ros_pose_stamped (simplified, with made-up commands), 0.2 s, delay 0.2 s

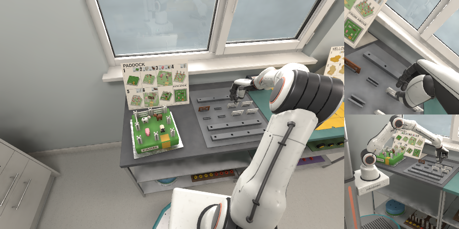R 762 -138 82, 0 0 -100, 96 29 0, 11, tips 21 51 177, 33 82 178, 9 83 178, -14 58 94, -30 56 85. Base. Camera 19 167 744, 64 9 -76, 14 -99 0
pose: {position: {x: 0.7621, y: -0.1378, z: 0.0816}, orientation: {x: 0.596, y: 0.803, z: -0.001, w: 0.002}}
gripper: {position: 0.0106}
thumb: {thumb_x: 0.0209, thumb_y: 0.0505, thumb_z: 0.1766}
index: {index_x: 0.0332, index_y: 0.0822, index_z: 0.1779}
middle: {middle_x: 0.0093, middle_y: 0.0827, middle_z: 0.1780}
ring: {ring_x: -0.0140, ring_y: 0.0576, ring_z: 0.0935}
little: {little_x: -0.0301, little_y: 0.0557, little_z: 0.0846}
base: {forward: 0.0000, left: 0.0000, turn_left: 0.000}

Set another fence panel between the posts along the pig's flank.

gripper: {position: 0.0325}
thumb: {thumb_x: 0.0210, thumb_y: 0.0395, thumb_z: 0.1766}
index: {index_x: 0.0332, index_y: 0.0932, index_z: 0.1779}
middle: {middle_x: 0.0093, middle_y: 0.0937, middle_z: 0.1780}
ring: {ring_x: -0.0141, ring_y: 0.0576, ring_z: 0.0935}
little: {little_x: -0.0304, little_y: 0.0555, little_z: 0.0840}
base: {forward: -0.0001, left: -0.0001, turn_left: 0.000}
